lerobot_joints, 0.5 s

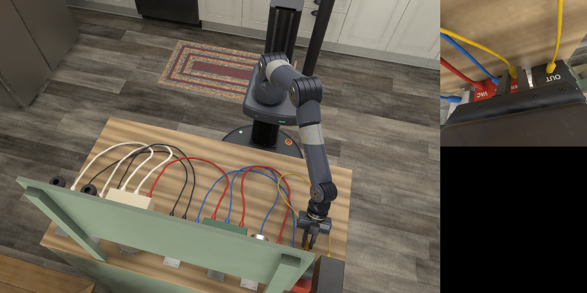R joints -26 64 52 -24 36 42, 725 265 36, 54 -1 -84, 1 100 0, 16. Torso joints 578. Base. Camera 1177 76 1288, -52 -15 -84, -26 97 -1
{"j1.pos": -26.0, "j2.pos": 64.2, "j3.pos": 51.8, "j4.pos": -24.2, "j5.pos": 36.4, "j6.pos": 42.4, "grip.pos": 14, "t1.pos": 577.6, "forward.pos": 0.0, "left.pos": 0.0, "turn_left.pos": 0.0}

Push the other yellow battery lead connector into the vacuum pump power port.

{"j1.pos": -25.2, "j2.pos": 67.0, "j3.pos": 46.0, "j4.pos": -22.2, "j5.pos": 38.8, "j6.pos": 39.4, "grip.pos": 0, "t1.pos": 577.6, "forward.pos": 0.0, "left.pos": -0.2, "turn_left.pos": 0.0}
